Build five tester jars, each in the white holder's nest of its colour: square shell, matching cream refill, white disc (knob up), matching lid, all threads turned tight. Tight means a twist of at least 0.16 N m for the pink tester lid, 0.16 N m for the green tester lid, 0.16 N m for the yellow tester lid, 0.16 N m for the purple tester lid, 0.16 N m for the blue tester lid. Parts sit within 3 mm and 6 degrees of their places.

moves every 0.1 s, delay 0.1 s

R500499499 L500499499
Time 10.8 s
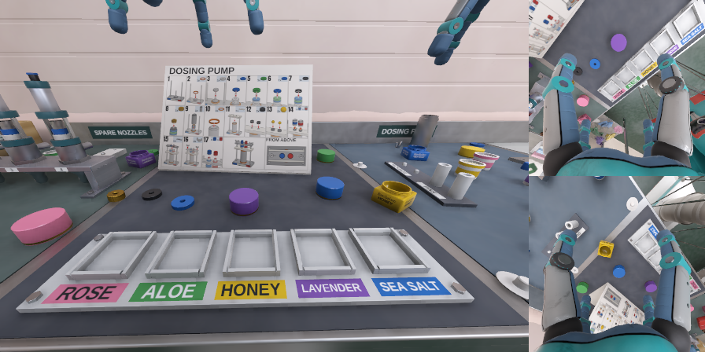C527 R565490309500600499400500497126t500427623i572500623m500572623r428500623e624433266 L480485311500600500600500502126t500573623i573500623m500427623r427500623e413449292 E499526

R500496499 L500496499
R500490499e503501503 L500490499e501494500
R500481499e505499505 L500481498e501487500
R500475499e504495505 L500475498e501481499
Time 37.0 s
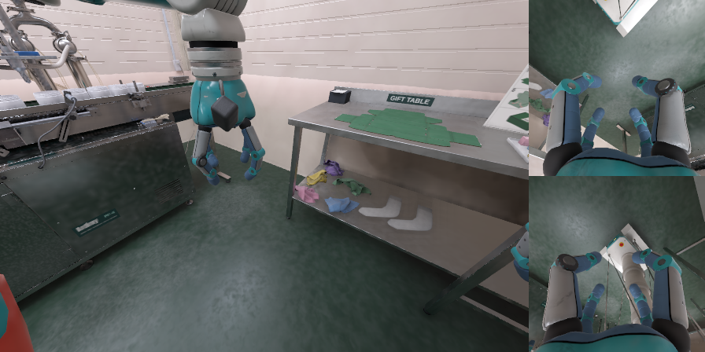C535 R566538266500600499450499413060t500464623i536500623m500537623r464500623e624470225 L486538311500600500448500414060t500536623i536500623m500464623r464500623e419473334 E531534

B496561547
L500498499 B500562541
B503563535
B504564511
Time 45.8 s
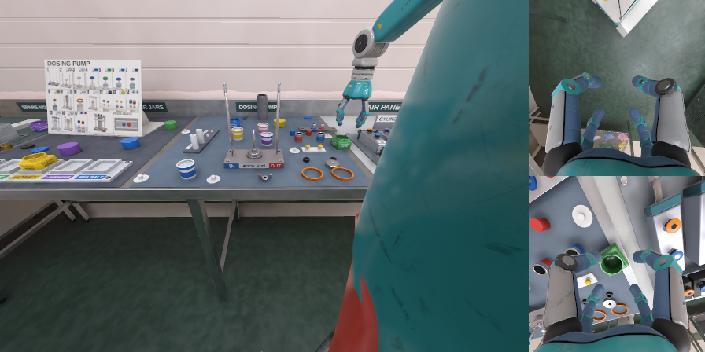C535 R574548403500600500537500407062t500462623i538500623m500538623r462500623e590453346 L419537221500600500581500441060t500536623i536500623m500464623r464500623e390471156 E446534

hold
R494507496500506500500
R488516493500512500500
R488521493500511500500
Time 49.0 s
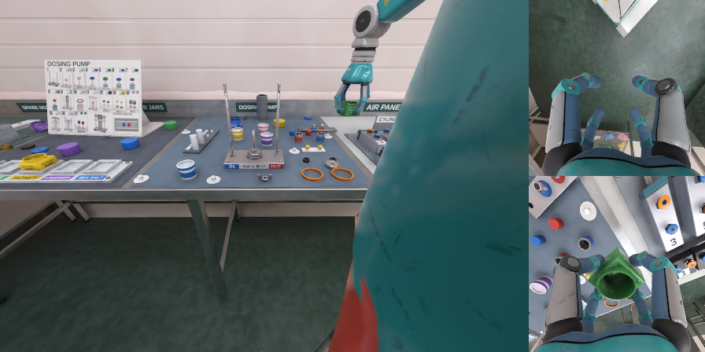C535 R569537401500600500522500403048t500469623i531500623m500530623r470500623e593448342 L419537221500600500581500441060t500536623i536500623m500464623r464500623e391471156 E446534

hold
hold
R500500500
hold
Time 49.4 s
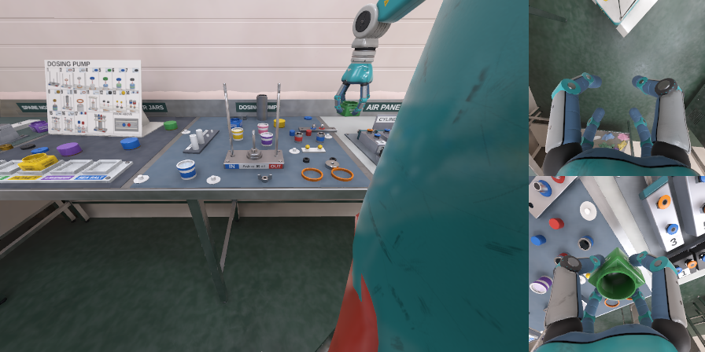C535 R569537401500600500522500403048t500469623i531500623m500530623r470500623e593449342 L419537221500600500581500441060t500536623i536500623m500464623r464500623e390471156 E446534

hold
hold
B501500502
B505500510
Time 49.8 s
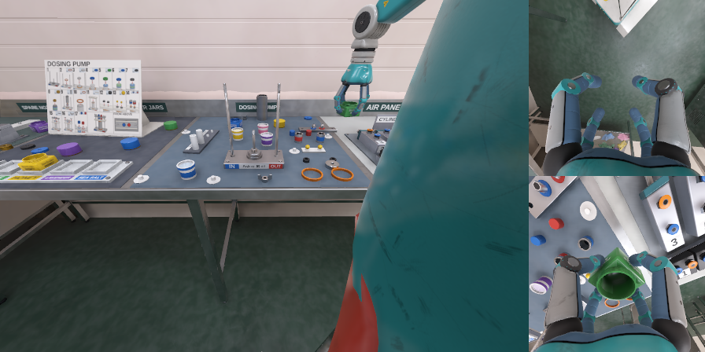C535 R569537401500600500522500403048t500469623i531500623m500530623r470500623e593449342 L419537221500600500581500441060t500536623i536500623m500464623r464500623e390471156 E446534

B511500521
B516501534
R497499501500500499500 L498500500 B521501545
L500499499 B527502553
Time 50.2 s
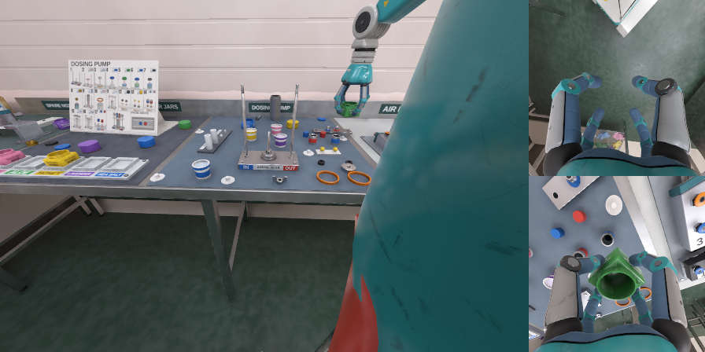C535 R569537401500600500522500403048t500469623i531500623m500530623r470500623e596449340 L419537221500600500581500442060t500536623i536500623m500464623r464500623e390471158 E446534

Ri483499494r516499494 B531503557
R498499500 B534504561
R499499500 B537505565
Ri483499494r516499494 B539507565
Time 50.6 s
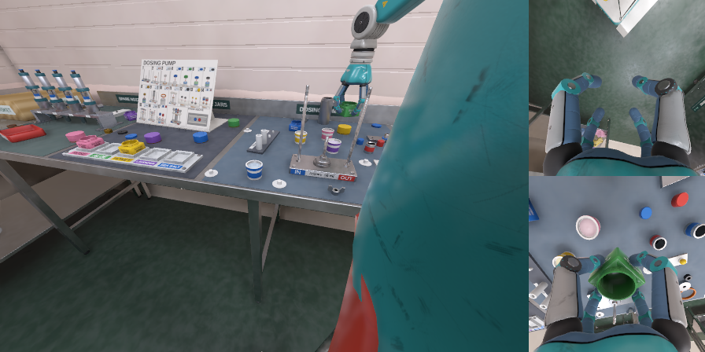C535 R569538401500600500522500403048t500469623i531500623m500530623r470500623e592449342 L419537221500600500581500442060t500536623i536500623m500464623r464500623e390471156 E446534

Ri483499494r516499494 B541508563
Ri483499494r516499494 B541509562
Ri483499494r516499494 B540510559
R500498499i483499494r516499494 L500499499 B539512557
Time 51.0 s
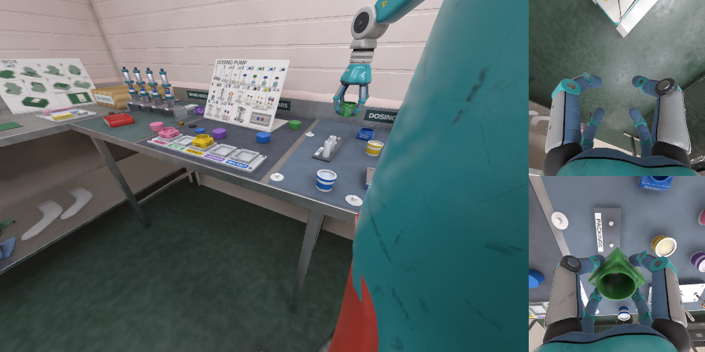C535 R569538401500600500522500403048t500469623i531500623m500530623r470500623e593449342 L419537221500600500581500441060t500536623i536500623m500464623r464500623e390471156 E446534

Ri483499494r516499494 B536513551
Ri483498494r516499494 B533515547
Ri483498494r516498494 B529517539
R502498499i483498494r516498494 B525518530
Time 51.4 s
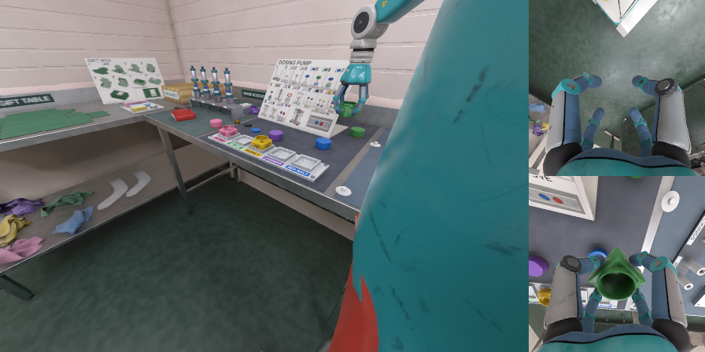C535 R569538401500600500522500403048t500469623i531500623m500530623r470500623e593449342 L419537221500600500581500441060t500536623i536500623m500464623r464500623e390471156 E446534

Ri483498494r516498494 B521520520
Ri483498494r516498494 B517521510
R502499499i483498494r516498494 B511522500
Ri483498494r516498494 B506523490
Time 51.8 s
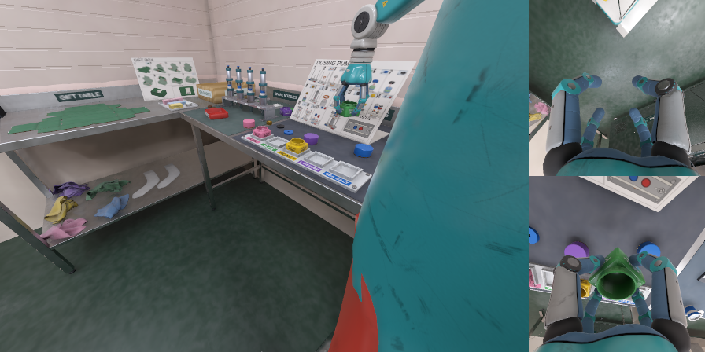C535 R569537401500600500522500403048t500469623i531500623m500530623r470500623e594449341 L419537221500600500581500441060t500536623i536500623m500464623r464500623e391471156 E446534

R505498497i483498494m501484494r516498494 B505523486
Ri483498494m501484494r516498494 L502498499 B509522484
R499499500i483498495m501484495r516498495 B515522471
Ri483498495m501484495r516498495 B521521452
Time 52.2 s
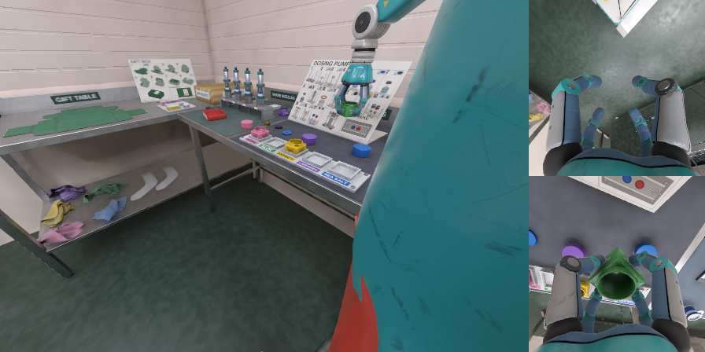C535 R569537400500600500522500403048t500469623i531500623m500530623r470500623e593449342 L418537221500600500581500442060t500536623i536500623m500464623r464500623e390471156 E446534

R500499501500501500500i483498495m501484495r516498495 L499499502 B526520431
R504498499i483498494m501484494r516498494 B531518417
R502499500i483498494m501484494r516498494 L500499501 B535515408
R500500501i483498494m501484494r516498494 L499500502 B539513399
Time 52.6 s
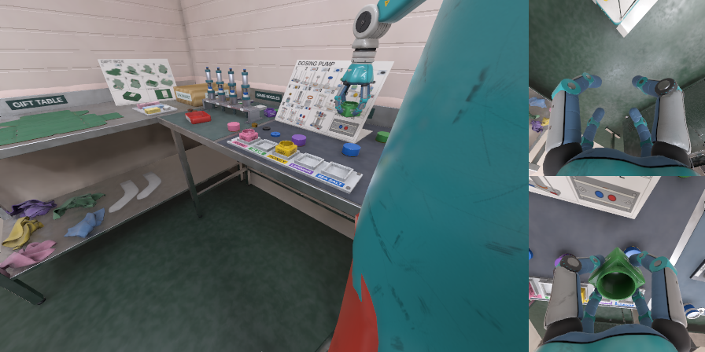C535 R570537400500600500521500402048t500469623i531500623m500530623r470500623e593448342 L418537221500600500581500442060t500536623i536500623m500464623r464500623e390471157 E446534

Ri483498494m501484495r516498495 B541512392
R502498499i483498494m501484495r516498495 B542509389
Ri483498494m501484495r516498495 B541506391
Ri483498494m501484495r516498495 L500499501 B540503393
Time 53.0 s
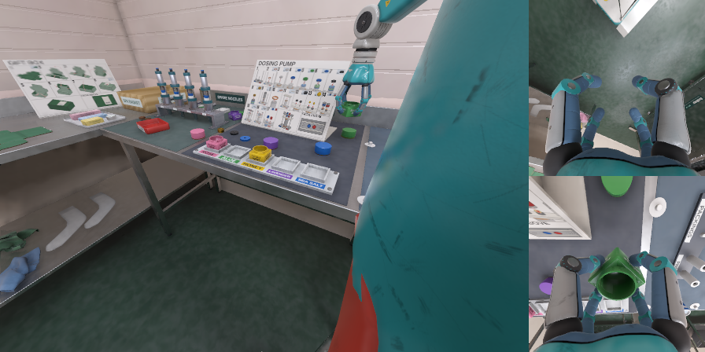C535 R570537400500600500521500402048t500469623i531500623m500530623r470500623e592448343 L418537221500600500581500441060t500536623i536500623m500464623r464500623e394471152 E446534

Ri483498494m501484494r516498494 B538501398
R500499500i483498494m501484494r516498494 B535498410
Ri483498494m501484494r516498494 B532496423
R500499500i483498494m501484495r516498495 B528493439
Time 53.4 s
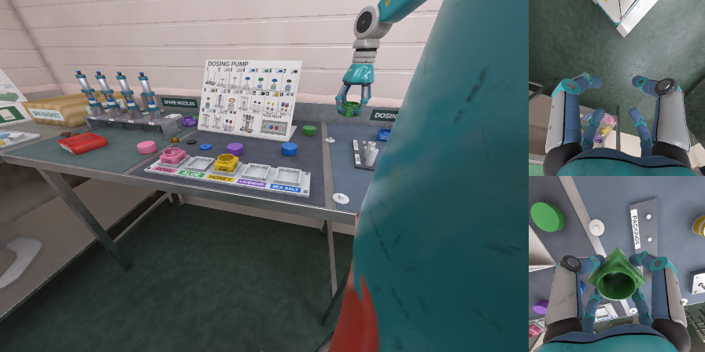C535 R570537400500600500521500402048t500469623i531500623m500530623r470500623e594448342 L418537221500600500581500441060t500536623i536500623m500464623r464500623e390471157 E446534

R499499501i483497494m501484495r516497495 L501499500 B523492457
R499498501i483497494m501484495r516497495 L501499499 B517490477
Ri483497494m501484495r516497495 B511489495
R499498499500499500500i483497494m501484495r516497495 L501498497 B505488503
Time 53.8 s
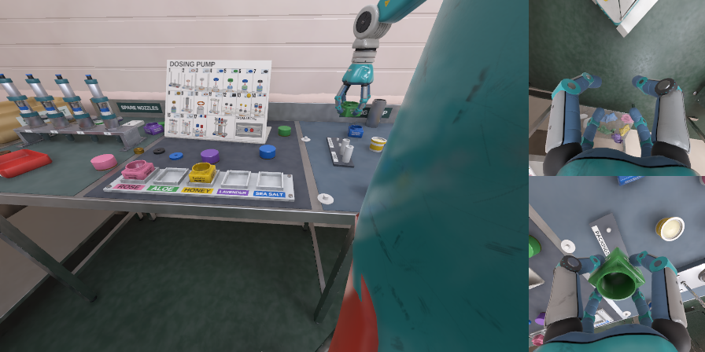C535 R570537401500600500521500402048t500469623i531500623m500530623r470500623e594448341 L419537221500600500581500441060t500536623i536500623m500464623r464500623e391471156 E446534

Rt500512496i483497494m501484495r516497495
Ri483497494m501484495r516497495 L502498498
Ri483497494m501484495r516497495
R500499500i483497494m501484495r516497495
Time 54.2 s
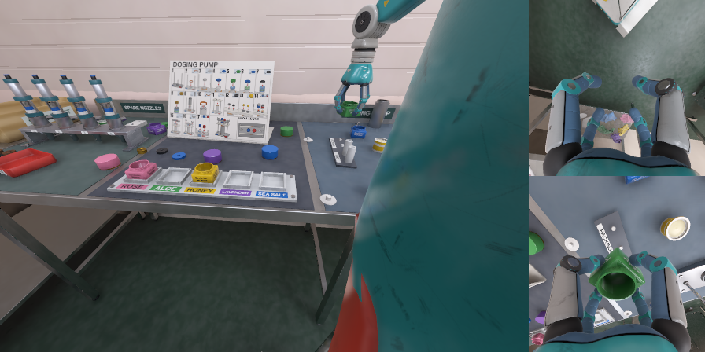C535 R570537401500600500522500402048t500469623i531500623m500530623r470500623e593448342 L419537221500600500581500441060t500536623i536500623m500464623r464500623e390471156 E446534

Ri483497494m501484495r516497495
Ri483497494m501484495r516497495
Ri483497494m501484495r516497495
Ri483497494m501484495r516497495
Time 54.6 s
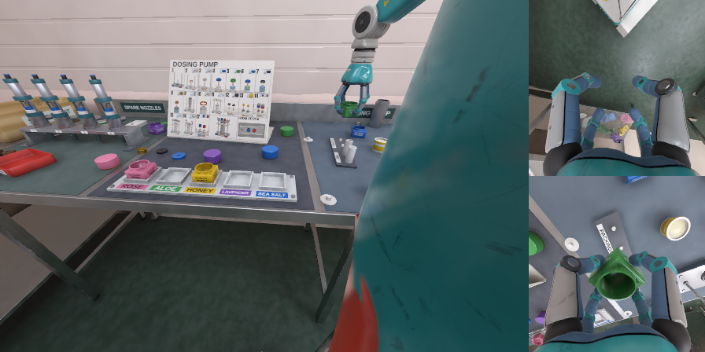C535 R569537401500600500522500402048t500469623i531500623m500530623r470500623e593448342 L419537221500600500581500441060t500536623i536500623m500464623r464500623e390471156 E446534

Ri483497494m501484495r516497495
R499497499500499500500i483497494m501484495r516497495 B500500500
R489490495500493500500i483497494m501484495r516497495
R477483489500484500500i483497494m501485495r516497495
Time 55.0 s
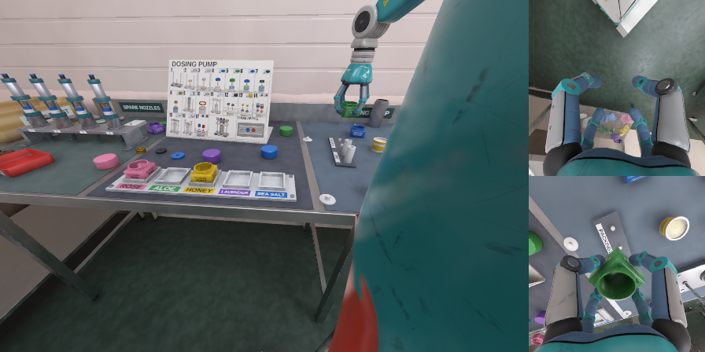C535 R567536400500600500526500403048t500469623i531500623m500530623r470500623e593448342 L419537221500600500581500441060t500536623i536500623m500464623r464500623e390471156 E446534

R458487484500474500500i483497494m501485495r516497495
R445496480500467500500i483497494m501485495r516497495
R441502477500464500500i483497494m501485495r516497495
R440503476500462500500i483497494m501485495r516497495
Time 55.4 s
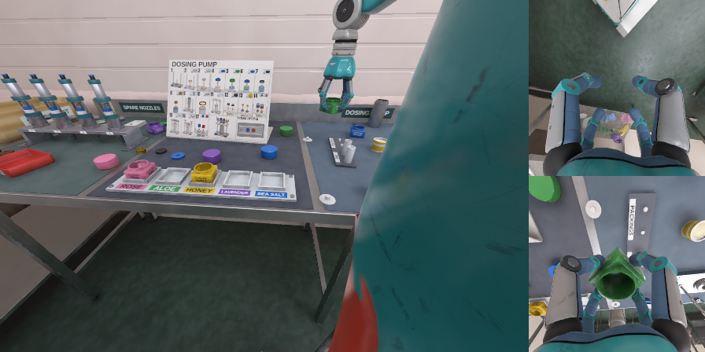C535 R546534392500600500566500425048t500469623i531500623m500530623r470500623e591449344 L419537221500600500581500441060t500536623i536500623m500464623r464500623e391471156 E446534

R441504476500463500500i483497494m501485495r516497495
R441505477500464500500i483497494m501485495r516497495 L500499499
R441505477500463500500i483497494m501485495r516497495
R441505476500463500500i483497494m501485495r516497495e465511518
